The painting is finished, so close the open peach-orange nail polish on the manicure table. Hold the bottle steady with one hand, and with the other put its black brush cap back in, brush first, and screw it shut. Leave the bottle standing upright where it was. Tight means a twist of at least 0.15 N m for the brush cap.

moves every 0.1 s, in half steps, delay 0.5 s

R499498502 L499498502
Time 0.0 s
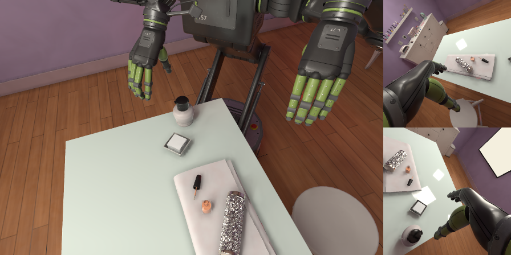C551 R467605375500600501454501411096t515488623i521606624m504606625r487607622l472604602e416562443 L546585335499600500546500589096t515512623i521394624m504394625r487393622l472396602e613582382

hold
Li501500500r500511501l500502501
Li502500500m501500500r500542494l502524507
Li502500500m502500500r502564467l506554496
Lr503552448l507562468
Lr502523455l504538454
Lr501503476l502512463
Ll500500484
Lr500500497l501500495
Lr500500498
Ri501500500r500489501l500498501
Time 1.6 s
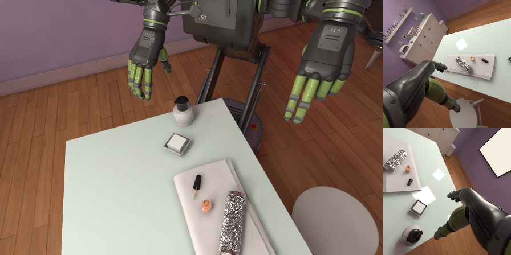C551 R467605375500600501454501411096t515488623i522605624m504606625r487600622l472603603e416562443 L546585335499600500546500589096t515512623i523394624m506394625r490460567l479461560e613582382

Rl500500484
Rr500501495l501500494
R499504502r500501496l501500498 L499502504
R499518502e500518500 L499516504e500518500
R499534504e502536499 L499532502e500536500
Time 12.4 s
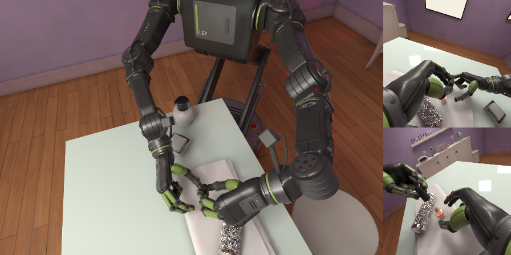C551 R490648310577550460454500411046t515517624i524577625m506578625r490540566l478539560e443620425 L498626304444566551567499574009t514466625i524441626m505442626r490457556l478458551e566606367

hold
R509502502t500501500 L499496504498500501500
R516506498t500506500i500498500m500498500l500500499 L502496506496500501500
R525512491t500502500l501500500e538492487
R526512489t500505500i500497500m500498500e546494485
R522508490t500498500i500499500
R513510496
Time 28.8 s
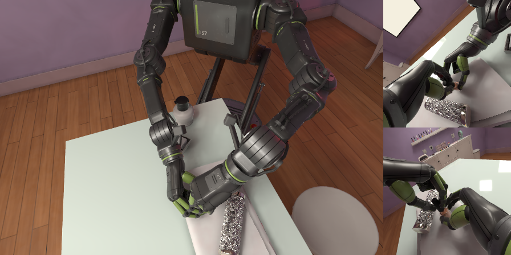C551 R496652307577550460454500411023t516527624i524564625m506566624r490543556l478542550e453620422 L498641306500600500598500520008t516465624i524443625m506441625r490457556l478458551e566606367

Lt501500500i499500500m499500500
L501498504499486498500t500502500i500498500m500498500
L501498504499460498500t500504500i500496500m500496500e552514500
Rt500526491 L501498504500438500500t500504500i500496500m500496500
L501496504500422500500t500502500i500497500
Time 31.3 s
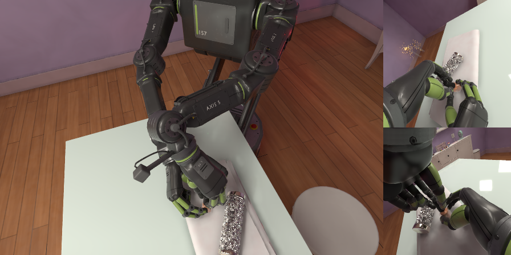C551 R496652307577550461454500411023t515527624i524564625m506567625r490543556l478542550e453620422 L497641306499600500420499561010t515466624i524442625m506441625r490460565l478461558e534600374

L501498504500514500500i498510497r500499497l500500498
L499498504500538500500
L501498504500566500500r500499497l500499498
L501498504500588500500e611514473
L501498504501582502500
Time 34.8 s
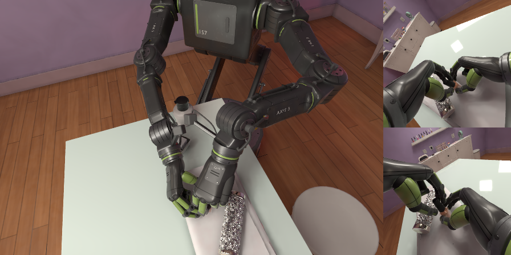C551 R496652307577550461454500411023t516527624i524564625m506567625r490543556l478542550e453620422 L498641306499600501533500594018t516470624i524436626m505437625r490458557l478459551e571605367

L499498504502428499500i500504500
L500498506502454499500t500496500i500504500m500505500
L502498506499480498500t500494500i500505500m500506500
Lt500492498i499503499m500504498
L501498504500500500500t501485495i499506498m499506497r500500497l500499498
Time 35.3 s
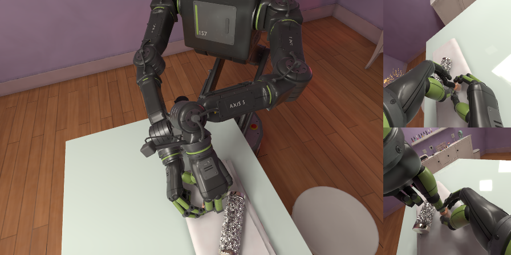C551 R496652307577550461454500411023t515527624i524564625m506567625r490543556l478542550e453620422 L497641306499600500435500576018t515470624i524437625m507437625r490460565l479461559e544601370

Lt502480492i498507497m499508495l501500497
Li499508497l501499497
Li498509496r500500497l501499497
Lm500509495
Lr500500497l500500498
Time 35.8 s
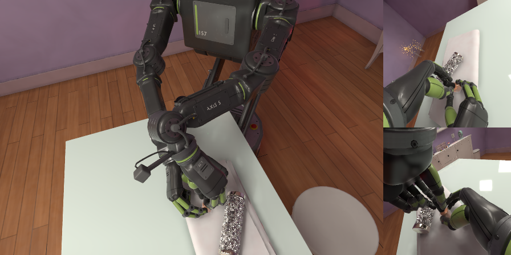C551 R496652307577550461454500411023t515527624i524564625m506567625r490543556l478542550e453620422 L497641306499600500420499560010t515466625i524441625m506441626r490460565l479461559e534600374

L499496502500512500500m500509496r500499497l500500498
L501496502500536500500e555504481
L502498501500562500500r500499497l500499498
L503498503500586500500
L501498504501600502500
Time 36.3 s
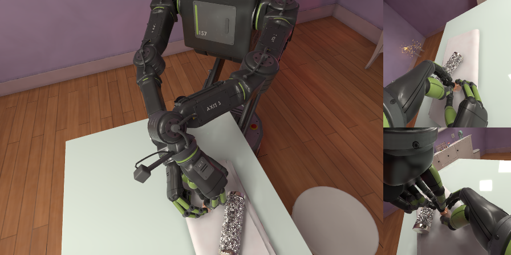C551 R496652307577550461454500411023t515527624i524564625m506567625r490543556l478542550e453620422 L497641306499600500420499561009t515465624i523441625m506441625r490460561l479460554e534600374

L501496504501604502500i499509497r500499499l500499499e609510490
L501496504500606500500
L501496504500608500500
L501496502501604502500r500499499e557508505
L501498502501596502500
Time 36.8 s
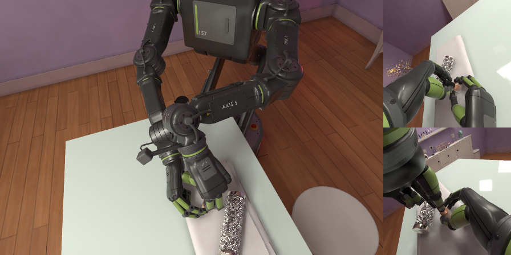C551 R496652307577550460454500411023t515528624i524564625m506567625r490543556l478542550e453620422 L497641306500600500471500596009t515465624i523441625m506441625r490459557l478459552e557603368

L501496502501592502500
L501498502501590502500
L500498500501588502500
L500496500501580502500
L501496502501568502500
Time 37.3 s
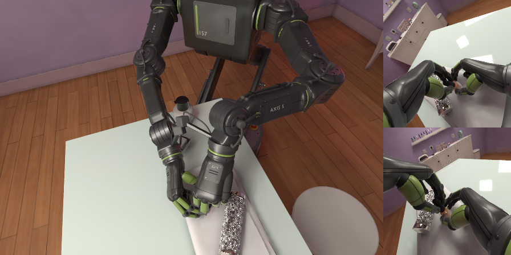C551 R496652307577550461454500411023t515527624i524564625m506567625r490543556l478542550e453620422 L498641306500600500561499579009t516465624i524441625m506441625r490457556l478458551e575605368

L501496504498548501500t500491497i499505499m500505498
L499496504498522501500t500501500i500501500m500501500
L501496502499492498500t500502500i500498500m500498500
L501498504499464498500t500504500i500496500m500496500e545506498
L501498504500440500500i500496500m500496500
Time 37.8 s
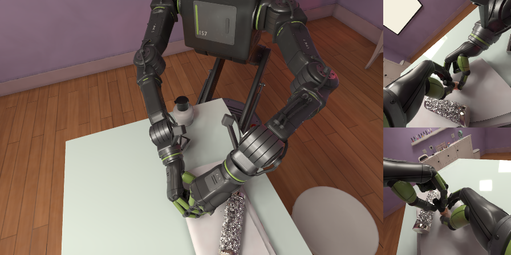C551 R496652307577550460454500411023t516527624i524564625m506567625r490543556l478542550e453620422 L498641306499600501598501521009t516465624i524441625m506441625r490457556l478458551e564605367

L501498504500426500500m500497500
L497496505500418500500
L497496505500414500500
L497498503501410502500t500501500r500500501l500500501
L497498503501406502500r500500503l501502503
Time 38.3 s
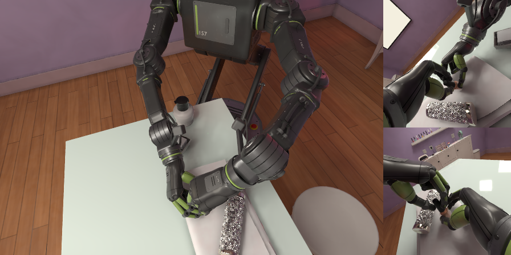C551 R496652307577550460454500411023t515528624i524564625m506567625r490543556l478542550e453621422 L498641306500600500595500530016t516469624i525437625m506437625r490457556l478458551e569606367

L497496503500398500500r500501504
L497496503500394500500i499499500l501502503
L496496501500394500500t499501500r500503504l500501505
L497496503499394498500r500502504
L497498503501396498500
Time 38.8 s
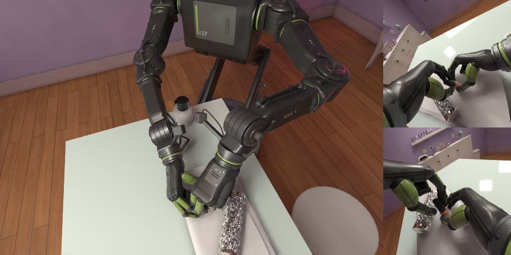C551 R496652307577550460454500411023t515528624i524564625m506567625r490543556l478542550e453621422 L498641306499600501551500586019t516470624i525436625m506436625r490457557l478458551e574604367

L497498505501408498500t500496500i500505500m500505500r500500504l500500502
L499498504501426498500
L501498504500450500500i500505500m500505500
L502498506500476500500t500501500i500505500m500505500
Lt501495498i500502499m500503498r500499499
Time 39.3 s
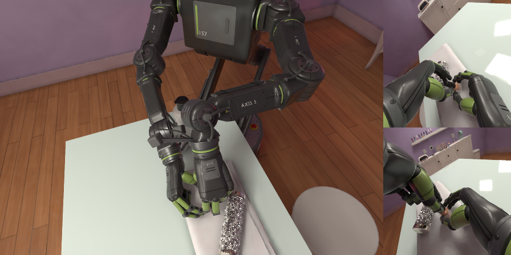C551 R496652307577550461454500411023t515528624i524564625m506567625r490543556l478542550e453621422 L497641306499600500449499586020t515471624i524436625m506436625r490460563l478461558e550601369

Lt502486496i499505498m500506497r500500497l501499498
Lt502479493i498506497m499507496
Lt502481494i498507497m499508496r500500497l501499497
Li498508497m499509496r500500497
Lt501489497i499506498m500507497r500500497l500500498
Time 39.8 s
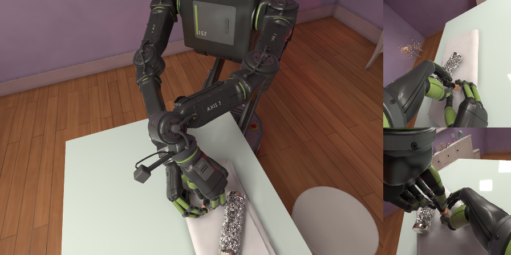C551 R496652307577550461454500411023t515528624i524564625m506567625r490543556l478542550e453621422 L497641306499600500420499560013t515469624i524442626m506441626r490460566l478461559e534599374

Lr500500497l500500498
Lr500500497l500500498
L499498502500512500500l500499498
L499498504500534500500r500499497l500499498e557502480
L501498504500560500500
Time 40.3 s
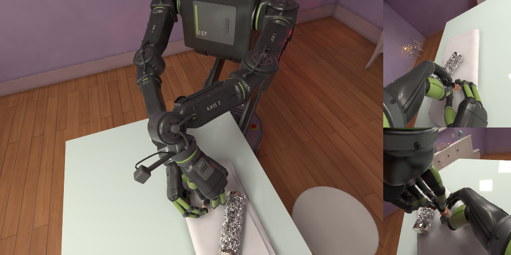C551 R496652307577550461454500411023t515528624i524564625m506567625r490543556l478542550e453620422 L497641306499600500420499560009t515466624i523442625m506441625r490460561l479460556e534599374

Rt503526491i498487496m500489496 L503498503500582500500t500487496l500499498
L501498504500586500500t500484495i499507498m500508497r499499499
L501496504500566500500t500482493i499508497m500509496
L499498504501546502500r499498499
L499498502501538502500
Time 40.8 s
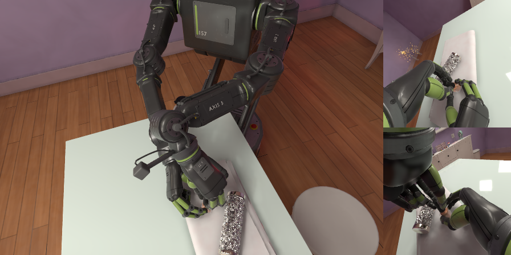C551 R496652307577550460454500411023t515528624i524564625m506567625r490543556l478542550e453620422 L497641306499600500432499573010t516466624i523442625m506441625r491460558l479459553e545600370

L501498502500536500500t499483494
L501496502500536500500e534500501
L501496502498536501500
L501496502498534501500
L501498504501534502500
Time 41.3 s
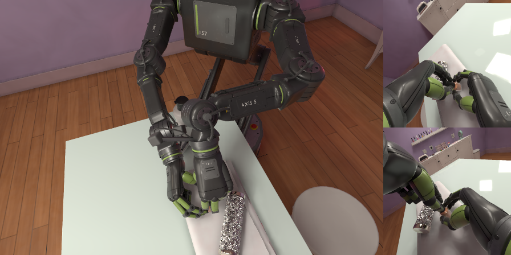C551 R496652307577550460454500411023t516527624i524564625m507567625r490543556l478542550e453620422 L497641306499600500486500599009t516465624i524442625m506441625r490458556l478458551e563603367

L499498502501534502500
L501498502500536500500
L501498502500536500500
L501498502500542500500e515502502
L501498502500562500500e515494500
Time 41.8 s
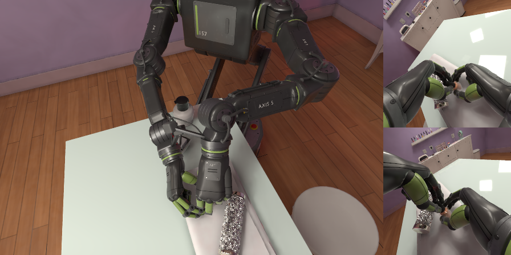C551 R496652307577550460454500411023t516527624i524564625m507567625r490543556l478542550e453620422 L497641306499600500523500597009t516465624i524442625m506441625r490457556l478458551e571603367

L501498502500578500500
L501498502500584500500
L501496502500586500500
L501498502500582500500
L501498502500572500500
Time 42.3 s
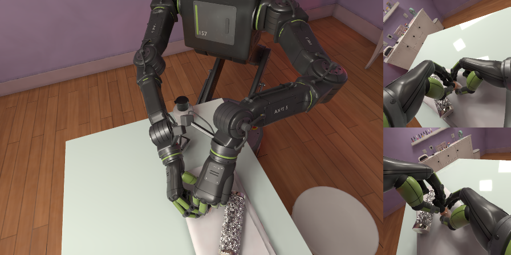C551 R496652307577550460454500411023t516527624i524564625m507567625r490543556l478542550e453620422 L497641306500600500561500580009t516466624i524442625m506441625r490457556l478458551e575604368

L499498504498554501500t499490497i499504499m500506498
L499498504498528501500t499498500i500501500m500501500
L501498504499500498500t499502500i500499500m500498500
L501498504499470498500t499504500i500497500m500496500
L501498504500444500500i500497500m500496500
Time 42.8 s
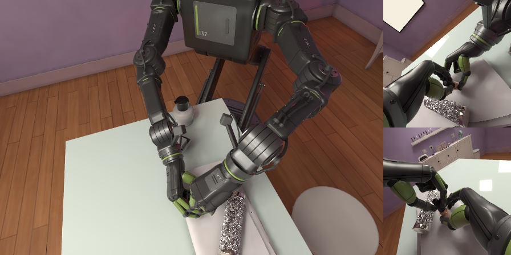C551 R496652307577550460454500411023t516527624i524564625m507566625r490543556l478542550e453621422 L498641306499600501597500523009t516466624i524442625m506441625r490457556l478458551e565605367

L501498504500426500500t499503500m500497500e565504503
L499498504500418500500t499501500i500498500
L497496505498416501500
L497498505500414500500m500499500
L497496503501410502500r500502503l500500503
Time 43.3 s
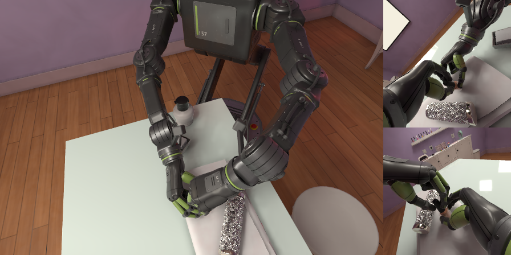C551 R496652307577550460454500411023t516527624i524564625m507566625r490543556l478542550e453621422 L498641306500600500598500521014t516468624i524439625m506438625r490457556l478458551e568606367

L497496503501402502500m500499500
L497496503500396500500t500501500i500499500r500503503l501502504
L496496501499394498500r501502503l500501503
L496496501499394498500r500500506
L497498503500396500500r500499504l500500502e385488511
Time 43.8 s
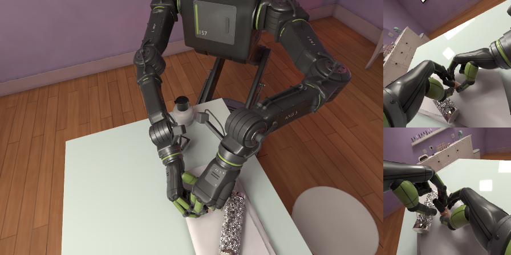C551 R496652307577550460454500411023t516527624i524564625m507566625r490543556l478542550e453620422 L498641306500600500555500583019t515470624i524437625m506436625r490457556l478458551e575603368

L497498505502402499500t500496500i500504500m500505500r500499504l501501504
L499496504501420498500
L499498504501442498500i499505500m500505500r500500502l501501502
L501498504500468500500t500497500i499505500m500505500
L502498506500490500500t500501500i500501500m500501499
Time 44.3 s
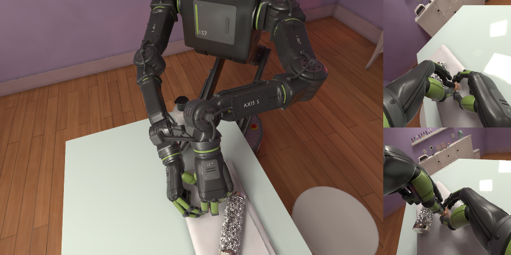C551 R496652307577550461454500411023t516527624i524564625m507566625r490543556l478542550e453620422 L497641306499600500464500593020t515471624i524436625m506435625r490460563l478459556e553601368

Lt501494498i500501499m500503498r500500499l500500499
Lt501489496i499503498m500504497r500500497l500500497
Lt501487496i499505498m500506497l501500497
Rt501526491m499490496 Lr500500497
Lm499507497r500500497l501499498
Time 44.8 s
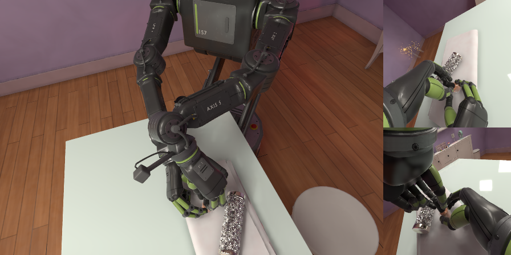C551 R496652307577550461454500411023t516527624i524564625m507566625r490543556l478542550e454620422 L497641306499600500420499560012t515468624i523442625m506441626r490460566l479461560e534599374

Ll500500498
L499498502500520500500r500500497l500500498
L499498504500544500500r500500497l500500498
L503496503500570500500e601508468
L503496503500590500500i499506498m500505498r500499497l500499498
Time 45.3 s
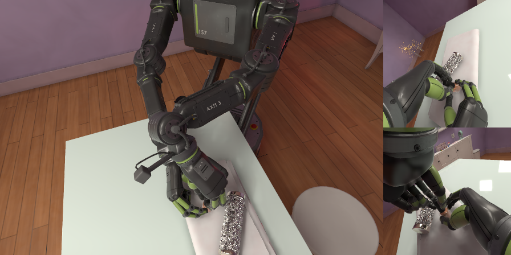C551 R496652307577550461454500411023t516527624i524564625m507566625r490543556l478542550e454620422 L497642306499600500420499561009t515466623i524442625m507440625r490460563l479461557e534599374

L501496504500602500500t497488496i499507498m500505498l500499498
L499498504501606502500t495486495i498509497m501506498e604510492
L499498504501606502500t494485494i498510496r499499499l500499499
L499496502501606502500t492485494i498511496l500499499
R499496504500500500500t500526491m499493498 L499498502500474500500t490485495r500498499
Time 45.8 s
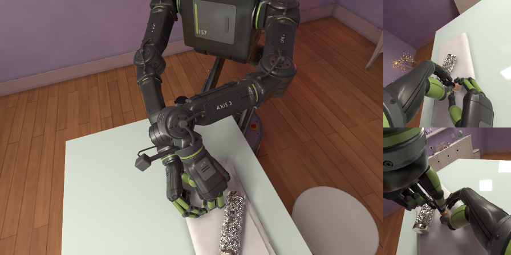C551 R496652307577550460454500411023t516527624i524564625m507566624r490543556l478542550e454620422 L497641306500600500450500586009t519465624i524441625m505442624r490460559l479460554e553601368

L499498502t488486495m500503498
hold
hold
hold
hold
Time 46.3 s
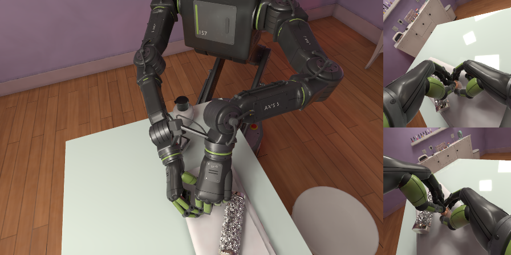C551 R496652307577550460454500411022t516527624i524563625m506564623r490543556l478542550e453620422 L498641306500600501534499594006t523464623i524440625m506445624r490459556l478458551e570603367

L499498502498522501500
L499496502498546501500t491485494r499499500
L501496502500556500500e536500502
L501496502500552500500
L501496502499532502500
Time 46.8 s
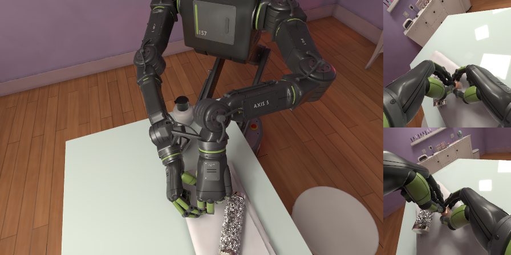C551 R496652307577550460454500411022t515528624i524564625m506565624r490543556l478542550e454620422 L498641306500600501504499600008t519464623i524440625m505443625r490457556l478458551e567602367

L499498502499512502500
L499498502500504500500
hold
hold
hold
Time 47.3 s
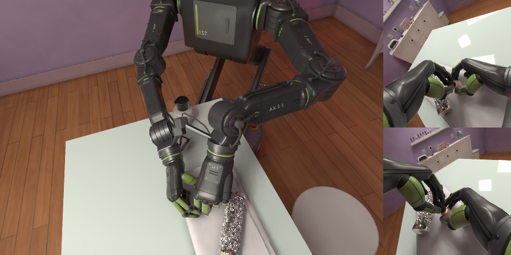C551 R496652306577550460453500411022t516527624i524563625m506564624r490543556l478542550e453620422 L498641306500600500542500591007t519464623i524440625m505444624r490457556l478458551e574603367

hold
hold
Rt499526491m500494499
Rt499520494i499491497m500496499 Lt495490496i498509497m500503499
Rt499507498i500497499m500498499 Lt497496499i499503499m500501500
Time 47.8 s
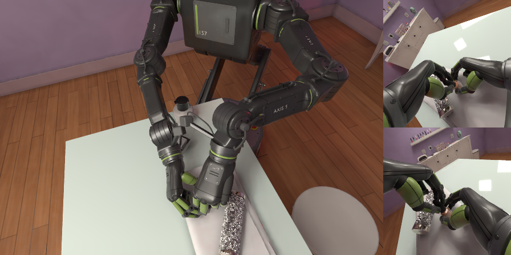C551 R496652306577550460453500412022t516527624i524563625m506564624r490543556l478542550e453620422 L497641306500600500544501590007t519464623i524440625m505444624r490457556l478458551e574603367

Rt500499500i500501500m500501500 Lt500501500i500499500m500499500
Rt500497500i500503500m500503500 Lt499503500i501497500m500496500
Rt500495500i500505500m500505500 Lt499505500i500495500m500494500
Rt500489500i500513500m500513501r500498504l500499504 Lt497513500i500489499m500485500r500502503l500502504
Rt499491500m500509501r500499503l500499503 Lt496511501i500492500m501487501r500501503l500501503
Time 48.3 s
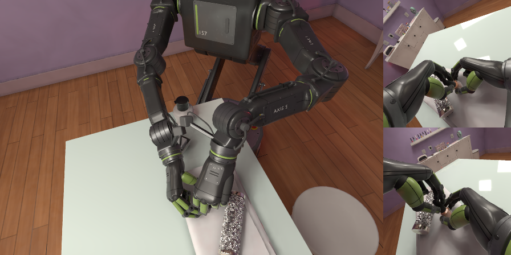C551 R496652306577550460453500411023t516527624i524564625m506565624r490543556l478542550e454620422 L497641306500600500544501590008t520465623i524440625m505444625r490457556l478458551e574603367

Rt499495500i500507500r500498507l501498506 Lt497507500i500495500r500502506l501502506
Rr500499504l501499503 Lt498502500m501498500r500501503l501500503
Rm501501500 Lt499500500r500500502l500500503
Rr500500502l500500502 Lr500500502l500500502
Rr500500502
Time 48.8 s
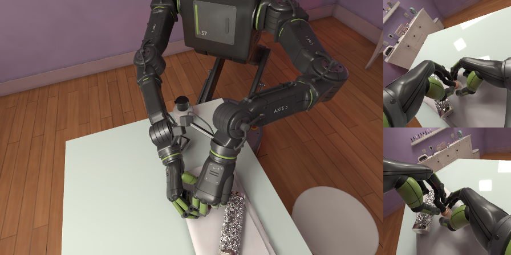C551 R496652307577550460454500411044t516517624i524576625m506576625r490541558l478541553e453620422 L497641306500600500544501590031t518476624i524429625m505431625r490458558l478460554e574603367

Rr500500502 Lr500500502
Rr500500502l501500502 Lr500500502l501500501
Rr500500502 L499494504
L499480504
L499462502r500501501
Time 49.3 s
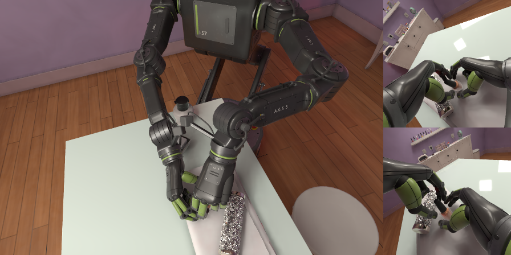C551 R496652307577550460454500411047t515516624i524577625m507577625r490541563l478539557e453620422 L497641306500600500544500590034t515478624i524428625m506429625r490459563l478460558e574603367

L502440506
R498496507 L504426513
R489490511 L509414526
R478482517 L515410537
R465470522 L514424536
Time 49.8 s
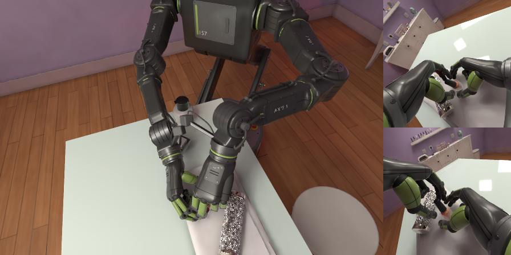C551 R496652307577550460454500411047t515516624i524577625m507577625r490541566l479539559e453620422 L498639306500600500544501590034t515478624i524428625m506429625r490459565l479460559e574602367

R456462527 L511448526e507474502
R445452532 L506474515e507482502
R441444535
R450448530
R467464522 L499498502
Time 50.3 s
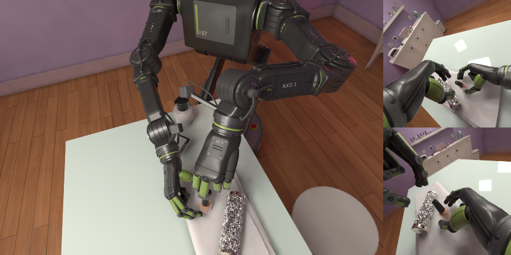C551 R493650308577550460454500411047t515516624i524577625m507577625r490541566l479539559e445619423 L500618312499600499544501590034t515478624i524428625m506429625r490460566l479460559e577593368

R485480513
R496492507
hold
hold
hold
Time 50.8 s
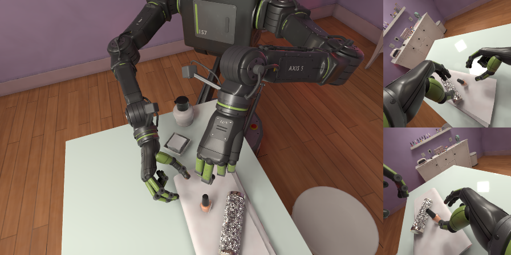C551 R479638316577550460453500411047t515516624i524577625m507577625r490541566l479539559e429612430 L501614314500600500545501590034t515478624i524428625m506429625r490460566l479460559e578591368

hold
R499498502
hold
R501498502
hold
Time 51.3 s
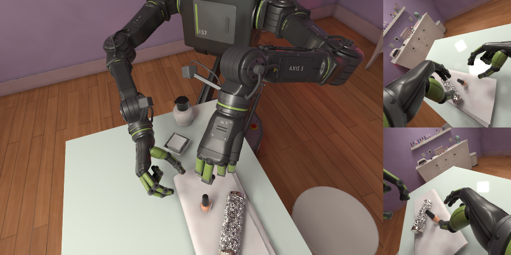C551 R478636316577550460454500411047t515516624i524577625m507577625r490541566l479539559e428612430 L501614314500600500545500590034t515478624i524428625m506429625r490460566l479460559e578591368

hold
hold
hold
hold
hold
